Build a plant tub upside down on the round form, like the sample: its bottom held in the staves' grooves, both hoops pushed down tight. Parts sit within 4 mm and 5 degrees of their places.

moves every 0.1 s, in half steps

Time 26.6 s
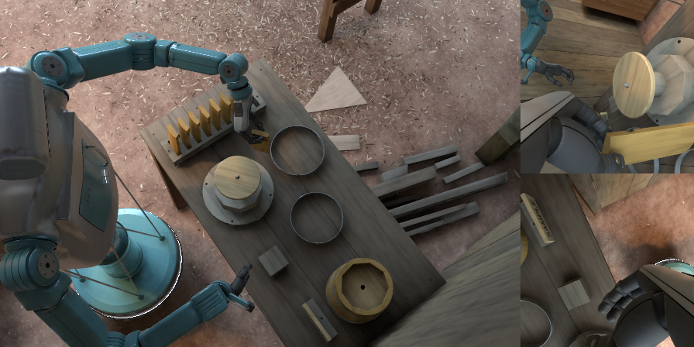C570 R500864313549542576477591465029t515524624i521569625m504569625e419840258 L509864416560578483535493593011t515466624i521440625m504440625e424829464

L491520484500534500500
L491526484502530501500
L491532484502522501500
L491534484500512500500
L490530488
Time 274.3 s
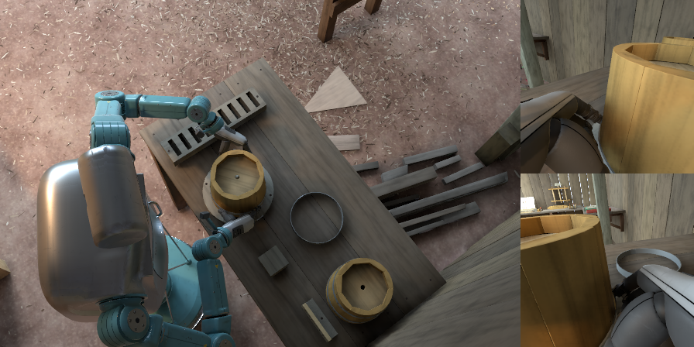C570 R495909371494571570600500508077t516484622i516608623m506544575e479881262 L492909409507571430400501491076t515516621i515394624m506457574e392879446

Rt510540505i503478505 Li503535505
R497500514t509538505i503478505 Lt509469506
Rt509537505i503478505 Lt509470506
Rt509536506 Li503534505
Rt509535506 Lt510472506
Rt509534506i503479505 Li503532505
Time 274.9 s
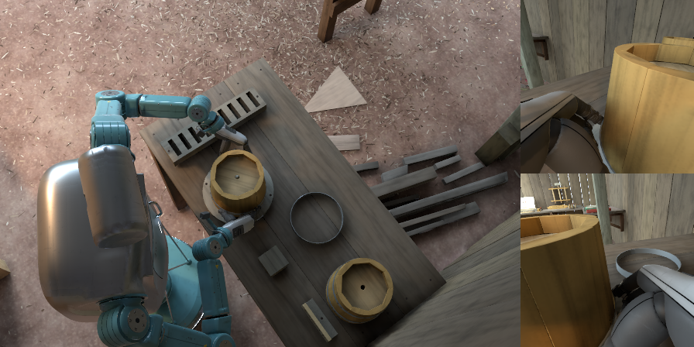C570 R495909371494571570600500508076t515484622i516607623m506544575e479881262 L492909410507571430400501491074t513515622i515396624m506457574e393878447

R496500509t509534506i503480505 L496504488t511473506
R497498503t509534506 L496502494t511474506i503531505
R499494491t508533506i503481504 L492500503
R498488482i503486503 L492494514t510479504i504522503
R499472480t509522503i503493501e509484478 L494476521t509484503i504516502
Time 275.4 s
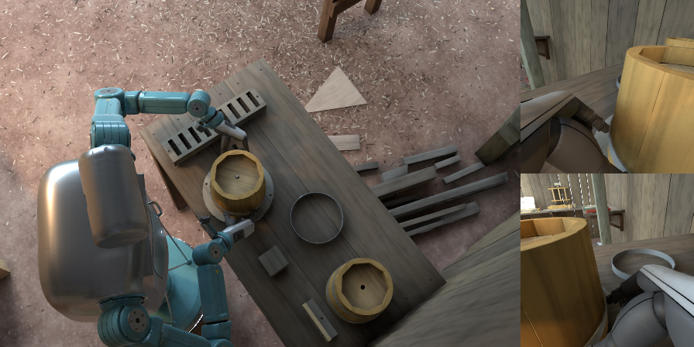C570 R495908366494571570600500509048t517504627i517590628m506544575e478881258 L491907414506571430400500492048t519499627i516414629m506457574e392877448

R502454479t508513502i502500500e516476480 L494456521t507491501i503508500
R502432484t506503500i501508498e523472490 L497434514t504499500i502498500
R502418490t497485498i498516496e529470503 L501418509t494514497i498480497e506474524
R499408497t493478496i497516496e534466513 L500408504t492518496i497477495
R500404500t493480496i498513496e537464521 L499404502t493515496i497482495
